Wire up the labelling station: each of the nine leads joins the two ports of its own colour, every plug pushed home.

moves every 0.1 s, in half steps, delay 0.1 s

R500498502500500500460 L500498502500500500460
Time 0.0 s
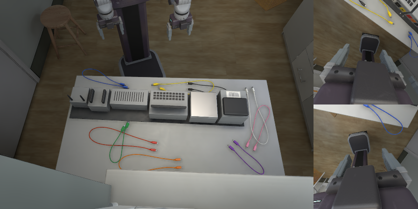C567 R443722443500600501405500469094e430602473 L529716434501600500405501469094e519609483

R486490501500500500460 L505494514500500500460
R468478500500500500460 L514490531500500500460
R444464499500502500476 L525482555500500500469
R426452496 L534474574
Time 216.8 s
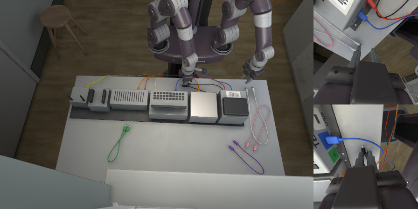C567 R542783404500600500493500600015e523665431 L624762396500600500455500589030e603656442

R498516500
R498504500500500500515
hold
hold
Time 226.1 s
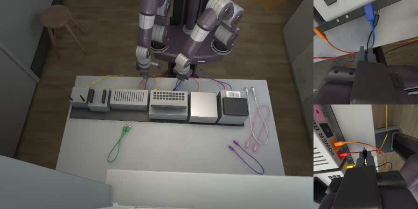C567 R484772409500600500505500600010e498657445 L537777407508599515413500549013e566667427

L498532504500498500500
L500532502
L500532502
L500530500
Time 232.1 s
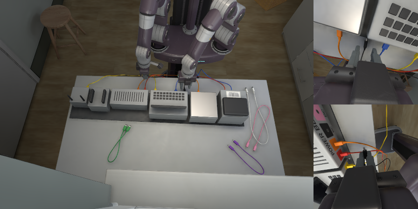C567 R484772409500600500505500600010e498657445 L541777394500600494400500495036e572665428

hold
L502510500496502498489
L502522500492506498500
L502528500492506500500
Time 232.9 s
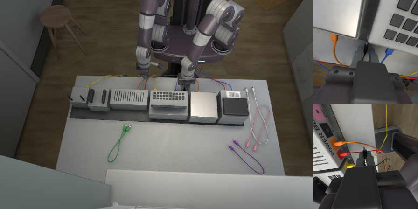C567 R485772409500600500505500600010e499657446 L541786394500599490400500498025e567669424

L502504500500500500486
R502498502 L502504500
L502508500
L502512500
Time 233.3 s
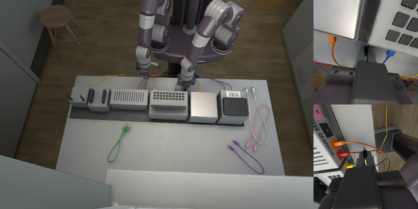C567 R485772409500600500505500600010e499657446 L541787394500599490400500498012e566669424

L502512500
L502510500
L502510500500500500494
L502510500500500500494
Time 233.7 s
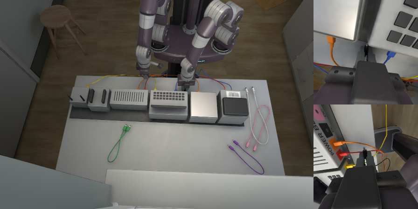C567 R485772409500600500505500600010e499657445 L541788394500599490400500498011e566670423

L502510500500500500494
hold
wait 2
R492498498500488500500
R484496497500476500500 L502508500
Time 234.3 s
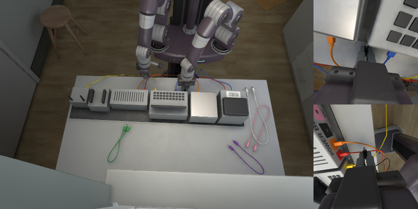C567 R484772409500600500502500600010e498657445 L541788394500599490400500498010e566670423

R482496495500468500500 L500492502
R480496495500464500500 L496470502
R478496497500464502500 L488440507500502500500
R480496499500464502500 L478422511500504500500
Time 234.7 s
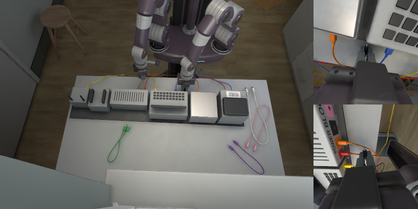C567 R479771407500600500476500597010e497657445 L539781394500599489400500498010e569666427

R480494499500464502500 L457428514500506500500
R480494499500464500500 L436444511500506500500
R478496497500464500500 L418470506
R478498495500464502500 L410494502502504500500
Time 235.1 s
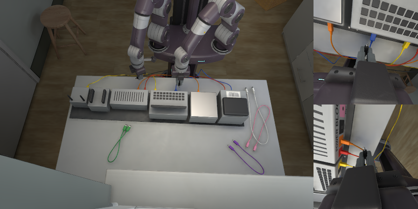C567 R475770407500600499451501587011e495657444 L527769396500599489400501502010e567664432

R478496497502464502500 L412508500502506502500
R478496497502464500500 L422514498500506502500
R480496497500466500500 L446524493
R480496497500466502500 L469534487
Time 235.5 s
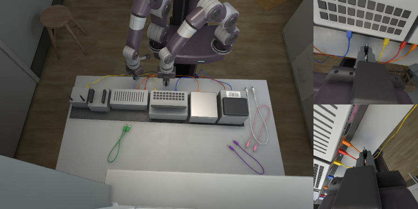C567 R470770406501600500430500571011e493658442 L510773396501599490400501505010e556670429

R480494497500464502500 L489536482
R480494497500464502500 L499530484
R480496499500464500500 L502518492
R480496497500464500500
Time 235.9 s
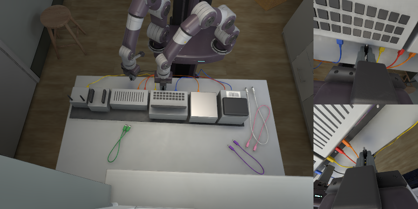C567 R465769405500600500413500550011e491658441 L509779393500599490400500505010e553675425

R480494497500464502500
R480494497500464502500
R480496499500464500500
R480496499500466500500
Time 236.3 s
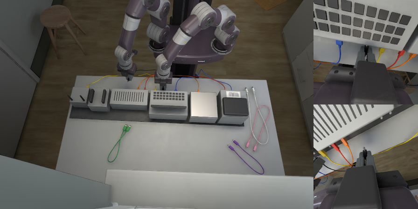C567 R461769404500600500404500527011e489658440 L509779393500599489400500505010e553675425

R482496497500468502500
R486496499500474502500
R494496500500486500500
R498496500500494500500
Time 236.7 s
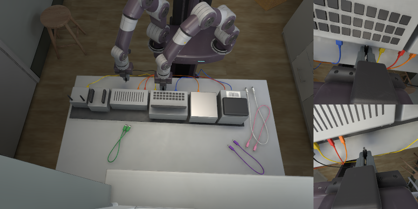C567 R457768404500600500400500506011e487659439 L509779393500599489400500505010e553675425

hold
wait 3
R504498502
hold
hold
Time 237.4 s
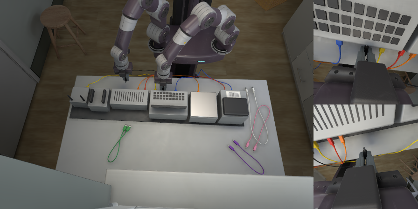C567 R457768404500600500400500505011e487659439 L509779393500599489400500505010e553675425

R502498502
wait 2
L496498496
L490498492
L491498488
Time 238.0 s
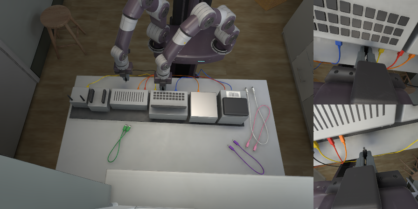C567 R457768404500600500400500505011e487659439 L507779392500599490400500505010e552675425

L497498486
L501498484
L501498482
L499498484498500502500
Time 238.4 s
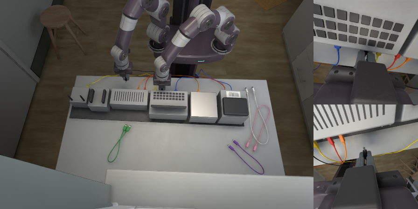C567 R457768404500600500400500505011e487659439 L507779390500600491400501505010e551676423

hold
hold
hold
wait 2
L501498484
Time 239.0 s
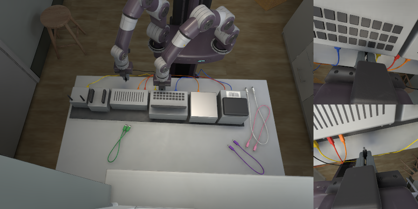C567 R457768404500600500400500505011e487659439 L507779389500600491400500505010e552676423

L501498478
hold
hold
hold
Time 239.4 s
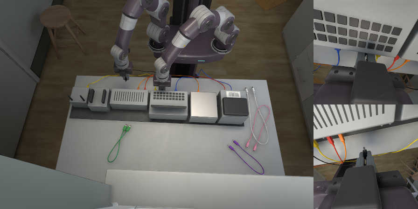C567 R457768405500600500400500505011e487659439 L507779389500600491400500506010e552677422

L501498478
L501498474
hold
hold
hold
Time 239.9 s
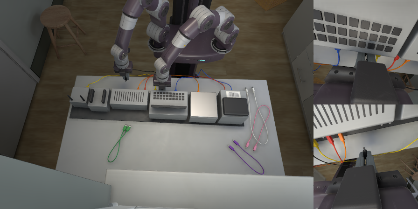C567 R457768405500600500400500505011e487659439 L507779389500600492400500506010e551677422

L501498486
L502498498
L502498500
L502498500498500500513
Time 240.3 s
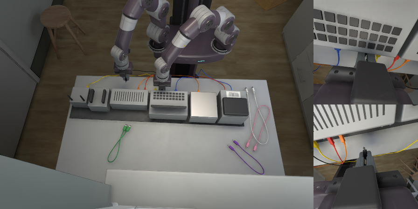C567 R457768404500600500400500505011e487659439 L507779389499600490400500505010e552676423

L502498500498500500500
hold
hold
hold
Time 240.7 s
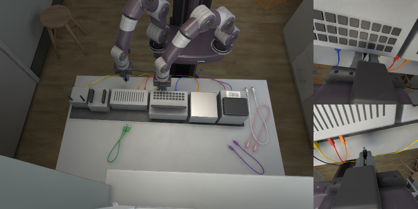C567 R457768404500600500400500505011e487659439 L507779388499599490400500505023e552676423

hold
hold
R520508491 L502482506
R535520480 L503464512500500500507
R535532476 L503450520
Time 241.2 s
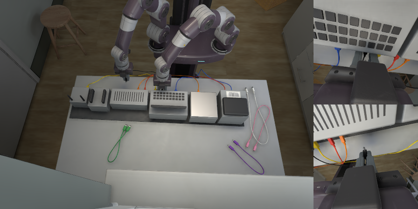C567 R459770402500600501400500505011e488660437 L507777389499599489400500505023e553674425

R525540477 L501442528500500502500
R511540479 L496444538502500510500
R503536482 L494452544505500518500
R502520490 L496466538503502518500
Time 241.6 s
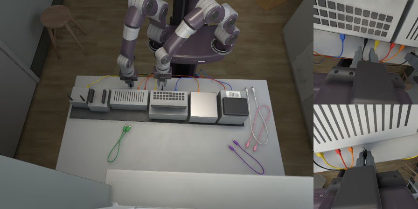C567 R463778397500600501400500505011e485664429 L506766396494599490400495505030e560667431

L497476528503502512500
L499488516502500506500
L500496506
R502500502
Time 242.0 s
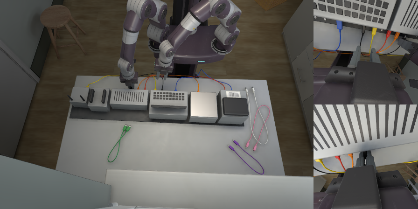C567 R463780397500600500400500505011e484664429 L506762401487599492401487506030e563664434

hold
R504498500
R504496494
R503498488
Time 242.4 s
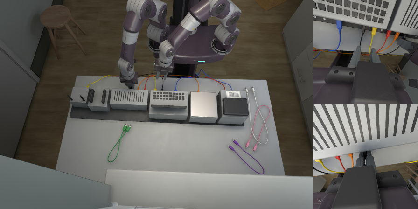C567 R463780396500600500400500505011e484664428 L506762401487599492401487506030e563664433

R503498488
R501498488
R501498488498500500500
R499498486
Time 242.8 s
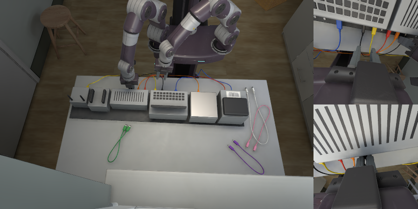C567 R464780394500600501400500505011e484665427 L506762401487599492401487506030e563664433

R499498480
R501498476
hold
hold
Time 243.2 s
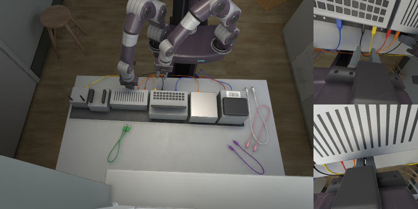C567 R463780393500600502400500506011e484666426 L505762401487599492401487506030e563664434

hold
R501498478
R501498474
R501496476
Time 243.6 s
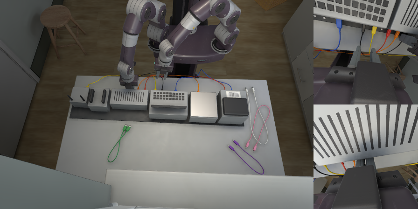C567 R463780392500600502400500506011e484666425 L505762401487599492401487506030e563664434

hold
hold
R501498472
R501498470
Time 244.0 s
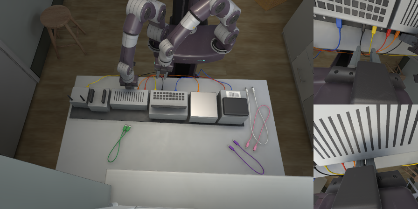C567 R463780392500600503400500505011e484666425 L505761401487599492401487506030e563664433

hold
R500498468
hold
hold
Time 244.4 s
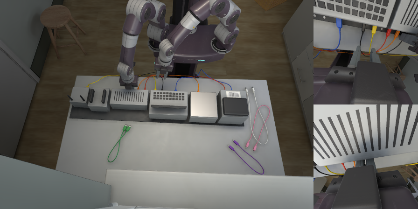C567 R463780392500600503400500505011e484666424 L505761402487599492401487506030e563664433

R501498484
R502498498
R502498500
hold
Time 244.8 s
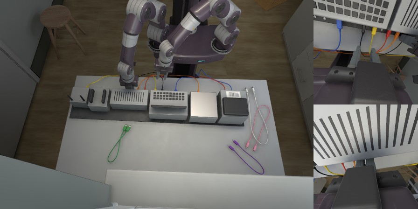C567 R463780392500600501400500505011e484666425 L506762400487599492401487506030e563664433

hold
R504496498498500500513
hold
hold
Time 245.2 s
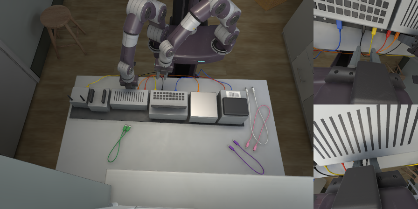C567 R463780392500600500400500505024e484665426 L506762400487599492401487506030e563664433

hold
hold
hold
hold
R502478506 L522498501502494500500
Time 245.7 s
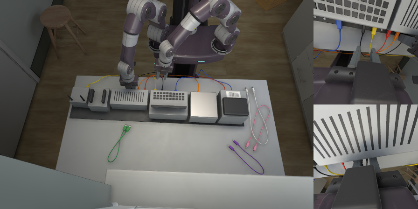C567 R463780392500600500400500505024e484665426 L506762401487599492401487506030e563664433

R500458510500500500507 L546498500502488500500
R499448516500504500500 L570498499502482502500
R495448520500508500500 L588500500504478500500
R491460518500518500500 L598500499504474498500
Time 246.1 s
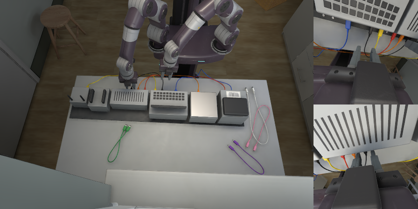C567 R463773394500600500400500506031e487662432 L514762400487599492401487498030e568662434

R491476514500530500500 L602500499504472498500
R491484514500534500500 L602500497504472498500
R491486516500534500500 L602498497506472498500
R491488516502536500500 L604498497506472498500
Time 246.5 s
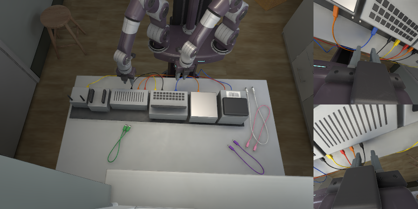C567 R461767397500600499403500525031e489659437 L535762399488599493403487478030e580658438

R491488516502536500500 L604500497504472498500
R489488517500534500500 L604500497504472498500
R489490517500534500500 L602500499504472496500
R489490517500536502500 L602500499504472496500
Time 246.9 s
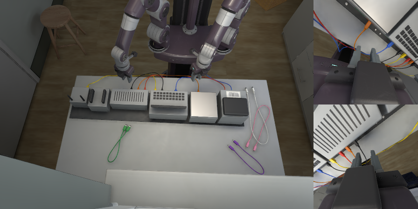C567 R458764401501600500415501552031e489658440 L560762398490599495411488456030e592655444

R489490515500534502500 L604500497504472496500
R491490514500530500500 L604500497504472496500
R493492512500526500500 L602500497504472496500
R494496506500516500500 L602500495502472496500
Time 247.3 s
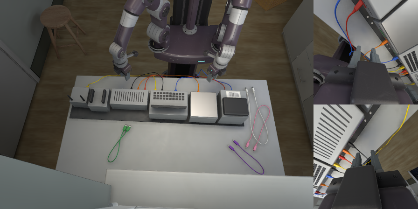C567 R456762404500600500430500571031e489657442 L582762398491600496422491438030e597655448

R498498502 L602500495502472494500
L604500497504472494500
L604498497504472496500
L604500495504472496500
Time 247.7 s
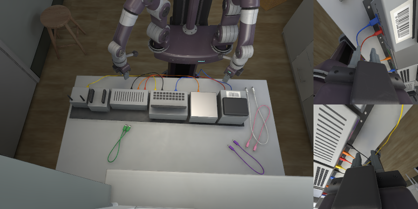C567 R455762404500600500433500575031e489657442 L603762397493600497437493423030e599655446

L602502491504472494497
L601504481504472494500
L599508469502472496500
L592514456502472496500
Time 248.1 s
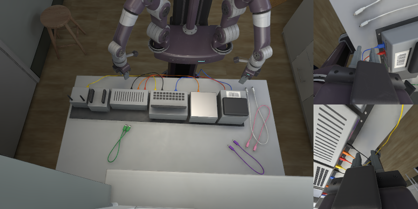C567 R455762404500600500433500574031e489657442 L625762394495600498454496411027e606657438

L585518444502472494500
L577522436502472494500
L571524431502472496500
L567524433502474496500
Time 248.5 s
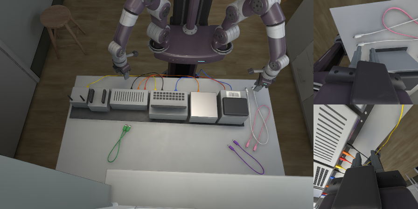C567 R455762404500600500433500574031e489657442 L640766383497600499471498404027e615661427

L563522437500476496500
L550516450500480496500
R500498502 L532510466500486496500
L517504483
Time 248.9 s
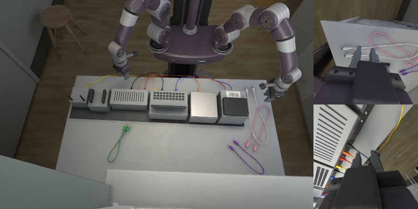C567 R455762404500600500433500574031e489657442 L653771369499600501489501401027e624670414

L506500494498498498500
L500498500
hold
hold
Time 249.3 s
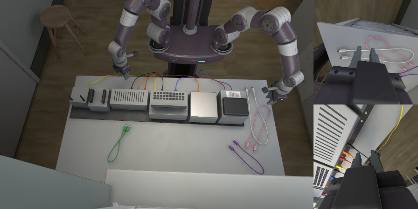C567 R455762404500600500433500574031e489657442 L655772368500600500491500400027e625671414

hold
R498500502
L498498502
hold
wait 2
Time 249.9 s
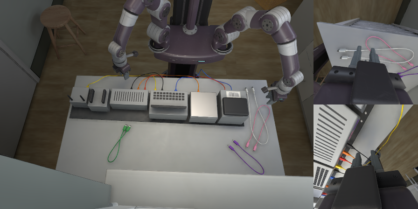C567 R455762404500600500433500574031e489657442 L655772368500600500491500400027e625671414

L500516500500500500491
L502536500
L504550498500502500500
L502554498
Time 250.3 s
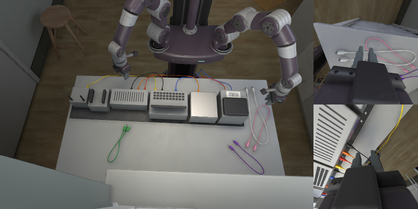C567 R455762404500600500433500574031e489657442 L655777368500600500491500400018e626672412

L500546500
L500534502
L500524502
L500518502
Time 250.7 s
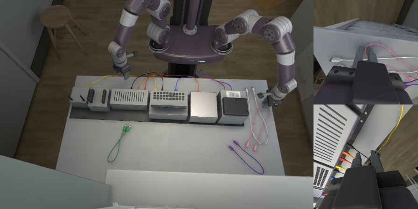C567 R455762404500600500433500574031e489657442 L655787367500600500490500400018e629678408

hold
hold
L500502502500500500482
hold
